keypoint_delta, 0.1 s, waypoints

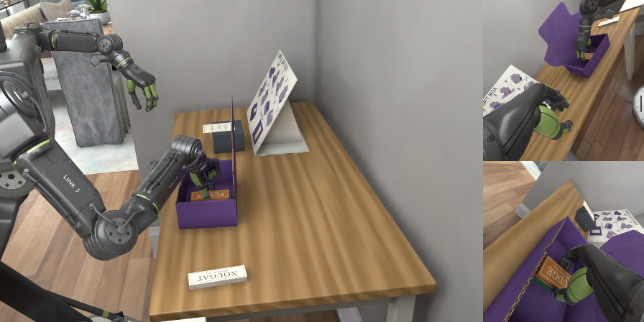R -134 660 1123, 24 97 3, -1 -3 100, 44, tips 15 14 125, 24 75 125, 6 72 124, -10 43 56, -22 42 51. L -352 493 1415, 2 100 0, -90 1 43, 26, tips 15 -27 124, 23 -67 125, 7 -68 126, -10 -40 66, -21 -38 59. Base. Camera 701, -3 45 89, 100 6 0

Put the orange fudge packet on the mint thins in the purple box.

R499503498503502463500499541t500485500i500519500m500526501r500499504l500498503 L501500500503500499495501502t500500500i500500500m500500500r500500500l500500500 B500500500
